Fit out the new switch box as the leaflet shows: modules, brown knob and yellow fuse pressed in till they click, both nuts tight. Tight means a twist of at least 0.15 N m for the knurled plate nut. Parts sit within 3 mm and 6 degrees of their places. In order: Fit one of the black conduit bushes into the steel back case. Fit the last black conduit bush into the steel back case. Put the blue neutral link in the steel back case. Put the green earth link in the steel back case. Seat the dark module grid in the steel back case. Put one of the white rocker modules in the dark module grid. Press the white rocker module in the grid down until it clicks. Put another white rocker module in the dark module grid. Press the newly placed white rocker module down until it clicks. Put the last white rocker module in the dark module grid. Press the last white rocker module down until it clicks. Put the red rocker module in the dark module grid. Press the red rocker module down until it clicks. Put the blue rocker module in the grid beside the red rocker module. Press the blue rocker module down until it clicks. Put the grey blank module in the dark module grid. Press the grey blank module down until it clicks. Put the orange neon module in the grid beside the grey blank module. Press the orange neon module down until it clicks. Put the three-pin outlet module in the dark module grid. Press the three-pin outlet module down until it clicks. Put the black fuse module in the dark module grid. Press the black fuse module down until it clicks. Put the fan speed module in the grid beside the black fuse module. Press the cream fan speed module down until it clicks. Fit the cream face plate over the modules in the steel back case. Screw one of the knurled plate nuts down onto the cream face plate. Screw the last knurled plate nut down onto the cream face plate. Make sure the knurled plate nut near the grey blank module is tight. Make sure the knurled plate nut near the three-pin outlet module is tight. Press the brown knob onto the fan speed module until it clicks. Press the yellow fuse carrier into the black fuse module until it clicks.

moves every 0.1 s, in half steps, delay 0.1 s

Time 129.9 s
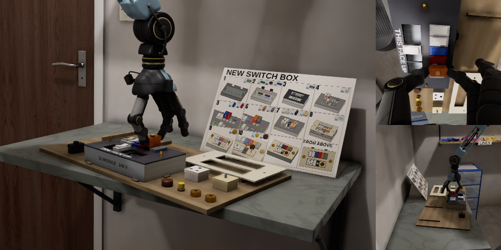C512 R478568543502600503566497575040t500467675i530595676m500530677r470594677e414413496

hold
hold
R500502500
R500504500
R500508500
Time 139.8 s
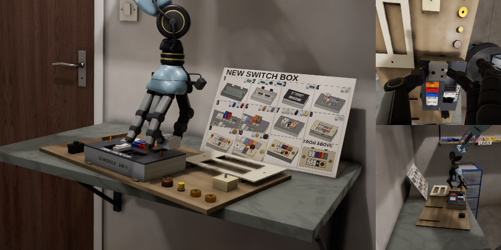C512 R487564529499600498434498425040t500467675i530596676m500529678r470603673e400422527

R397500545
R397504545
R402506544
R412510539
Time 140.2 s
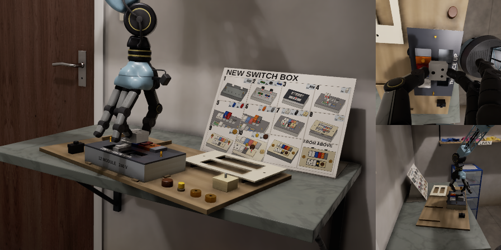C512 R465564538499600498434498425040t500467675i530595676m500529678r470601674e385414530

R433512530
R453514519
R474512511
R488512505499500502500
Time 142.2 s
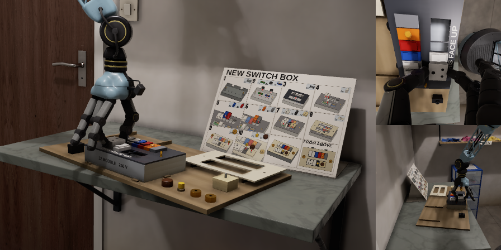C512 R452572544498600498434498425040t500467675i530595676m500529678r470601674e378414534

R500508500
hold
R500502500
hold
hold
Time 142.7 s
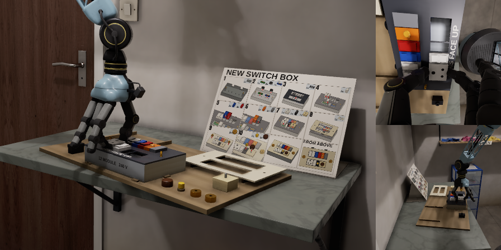C512 R452573544499600499435498424040t500467675i530595676m500530678r470601674e379415534

R500500500
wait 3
Rt500506498m500489497r500504498
R500502500500498500500t500501500m500498500r500501500
Rt500499500m500501500
hold
Rt500498500m500500499
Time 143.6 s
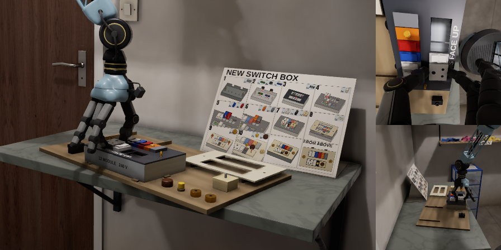C512 R452573544499600499435498424042t500467675i530595676m500532678r470601675e379414534

R500500500
R500494500t500494501i500505497m500504500r500506497
R500488500t500493501m500505500
R500480500m500504500
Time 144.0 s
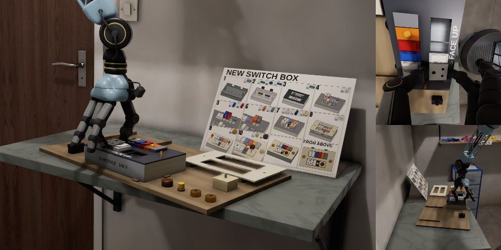C512 R452572544498600499435498424046t500465675i530597675m500534678r470602674e379414534

R499478498500502500500t500496500i500504498r500503498
R486484483t500500499i500512494r500511493
R472494469501500498500t500501500i500515491r500514490
R465498463i500516489r500512491
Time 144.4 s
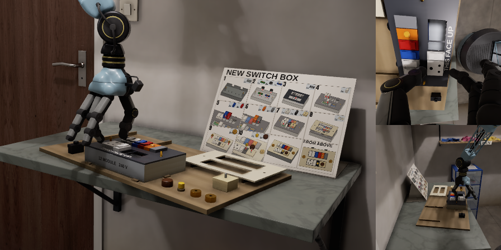C512 R449569540499600499435499424053t500461675i530609669m500537678r470613666e376410531

R468502466501502498500i500514490r500509492
R483512480i500510492r500507494
R494520492i500506495
R500522500500500500500
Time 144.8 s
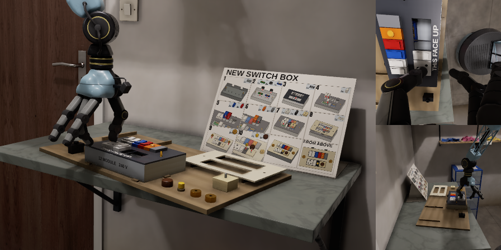C512 R445570536500600500434500425052t500461676i530622659m500537678r470623658e375408528

R500518500
R498518499
Rt500499501
Rt500498502
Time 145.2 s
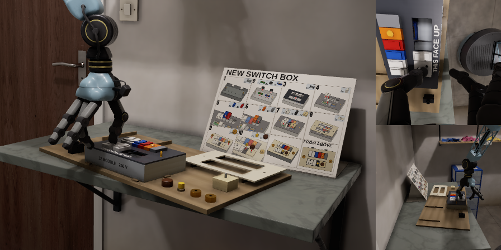C512 R445571536502600501434502425051t500463675i530624657m500537678r470624657e377408528

hold
R499514498t500495502m500502500
R498508499t500490502m500506500
R496498501t500485502m500509500
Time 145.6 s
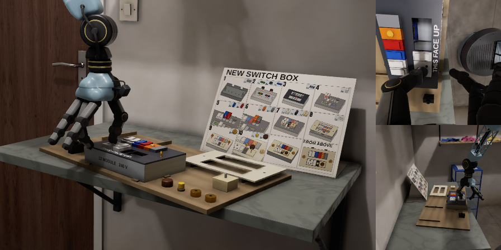C512 R445571536502600502434503425052t500462675i530624657m500538678r470624657e377408527

R489482516t500483501
R478468533
R461466553497500503500t500498499
R446476572t500504499
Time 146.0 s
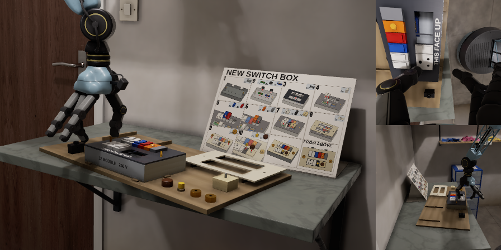C512 R442567540500600500434500425075t500447676i530624657m500545678r470624657e372407528

R440490585498500501500
R437502588498500501500
R438520582
R448536572499500502500
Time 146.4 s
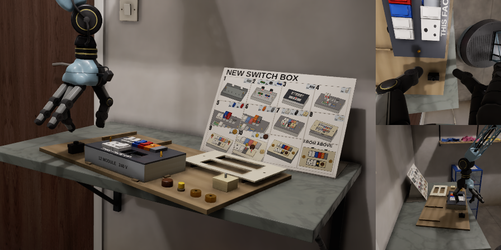C512 R429565558499600498434498425072t500451676i530624657m500546678r470624657e359407534

R458546557499500502500
R470546539
R483534524
R493522510
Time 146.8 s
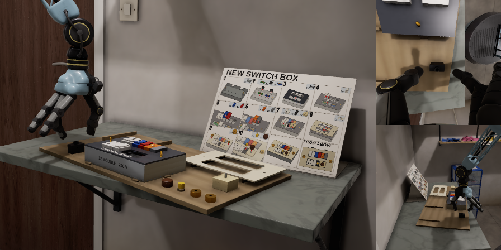C512 R421574568498600497434497425071t500451676i530624657m500546678r470624657e355414543

R499512504
R500508500
hold
hold
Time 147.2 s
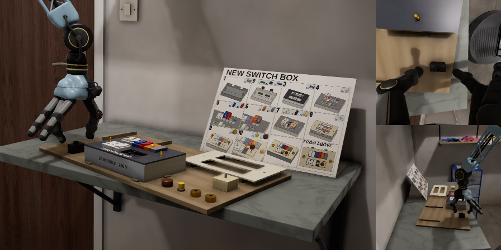C512 R420577569498600498434497425071t500451676i530624657m500546678r470624657e355416545

hold
R500506500t500504500m500497500
R501512498t500507500m500493500
R501518498t500510500m500490500
R499522498t500511500m500489500
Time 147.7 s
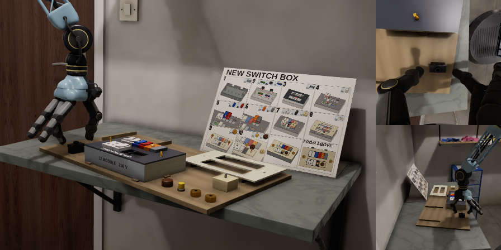C512 R420578569498600498434497425066t500454676i530624657m500543678r470624657e356416545

R498520499t500512500m500488500
R500514500t500511500m500490500
R502508501t500503499i500499501m500495499
R501504498t500505498i500494505m500490497r500497503
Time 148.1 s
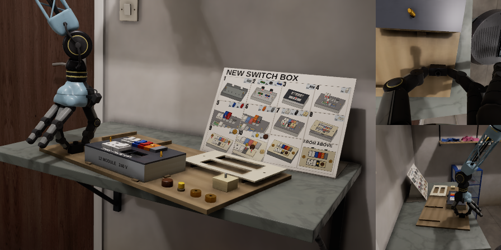C512 R420582569498600498434497425042t500466676i530624657m500531678r470624657e358419547

Rt500509497i500493506m500483495r500493506
Rt500510497i500492506r500491507
Rt500511498i500492506m500483496r500490508
Ri500492506r500493505
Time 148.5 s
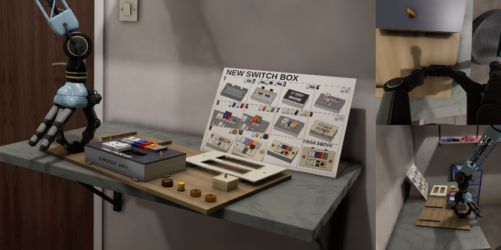C512 R420582569498600498434497425040t500466675i530618663m500529677r470617664e358419547

R500500500i500492505r500497502
R500492500i500492505r500498501
R503482497i500492505r500497502
R514460489i500492505m500483495r500496502
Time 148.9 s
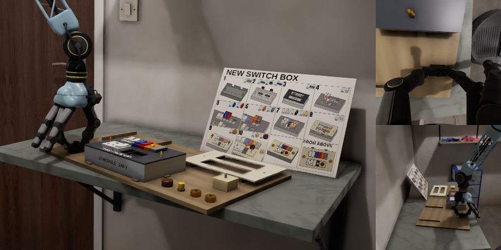C512 R420582569498600498434497425040t500467675i530608670m500529678r470609669e358418546

R527442479i500492504r500496503
R544432465499498502500
R560434451i500496502r500497501
R574448440i500496501r500502498
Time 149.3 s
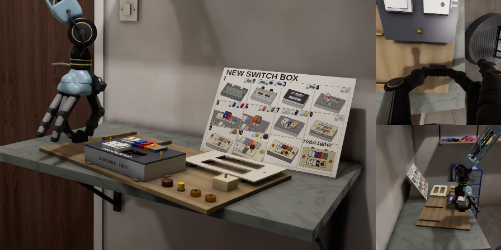C512 R427569563498600498434497425040t500467675i530598675m500529678r470605672e359411538

R580466434
R588486428e562498474
R591498424e569504477
R591504424
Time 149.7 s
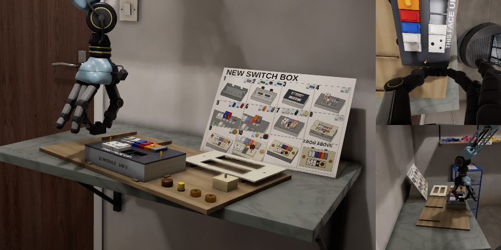C512 R442563551497600498434497425040t500467675i530594676m500529678r470601674e367409534

R583508430
R566514446
R549514462
R525514478
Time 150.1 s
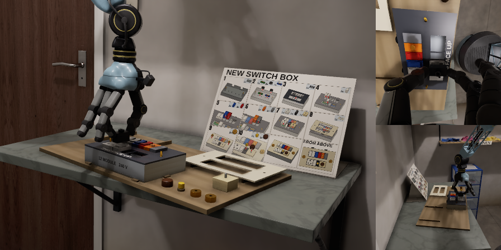C512 R460565536497600498434496425040t500467675i530594676m500529678r470601674e383413530

R511512491
R503510497
R500506500
hold
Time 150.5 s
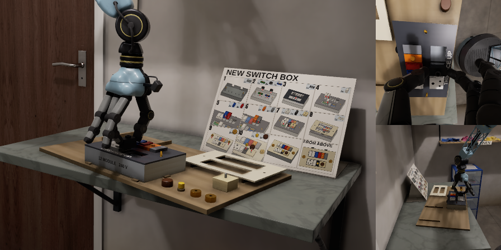C512 R463568534497600498434496425040t500467675i530594676m500529678r470601674e385414531

R500500500
hold
hold
hold
hold
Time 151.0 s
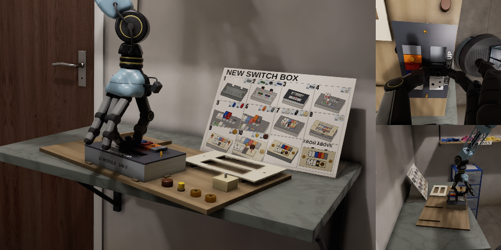C512 R463568534498600498434497425040t500467675i530594676m500529678r470601674e385414531

R502502501499500498500
R502506501499502498500
R500508500
R500508500
R500508500501500498500
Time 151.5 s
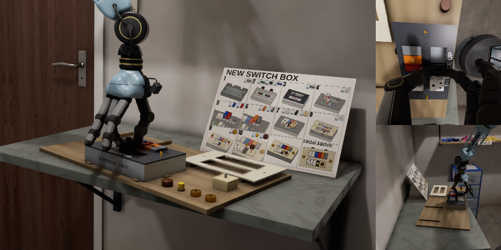C512 R463569534499600497434497425040t500467675i530594676m500529678r470601674e385415532

R500510500
R500510500
R500512500
R500510500
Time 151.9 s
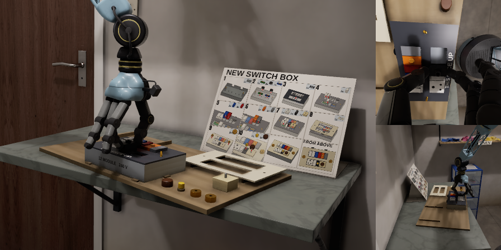C512 R463571534499600497434497425040t500467676i530594676m500530678r470601674e386416532

R500506500
hold
hold
hold
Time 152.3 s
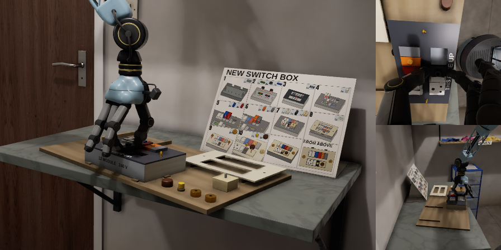C512 R463573534499600497434497425040t500467675i530594676m500530678r470601674e386417532

hold
Rt500505499m500491498r500504498
R500500500500498500500t500499500m500499500r500501500
Rm500501500
Rt500499500
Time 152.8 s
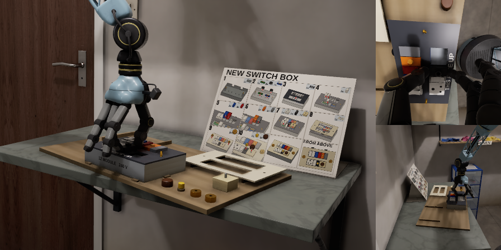C512 R463573534499600497434498425042t500466676i530594676m500531678r470603674e386417532

Rt500498500m500500499
R500498500500502500500i500502499m500501499r500503498
R500492500t500494500i500506498m500504499r500506497
R500484500t500493500m500505500
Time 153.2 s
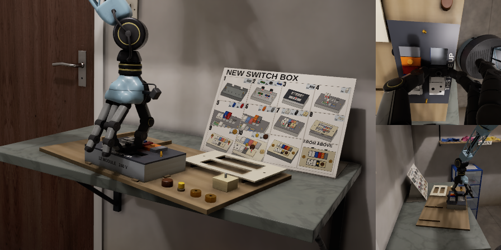C512 R463572534499600497434498425044t500466675i530595675m500533678r470600675e386416532

R500474500m500503500
R499470498t500499500i500513493r500512492
R486478483i500516490r500514490
R470492468502500501500i500516489
